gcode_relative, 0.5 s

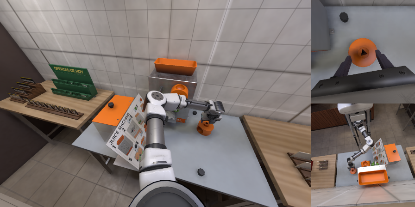R 826 -230 122, 39 -12 -91, 11 -98 18, 72. Base. Camera 252 21 717, 74 19 -65, 24 -97 0

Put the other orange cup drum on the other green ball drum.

G91 G1 X11.3 Y-5.6 Z-17.5 A5.7 B18.0 C1.0 S71.6
M100 (base) 0.3 -0.2 0.0
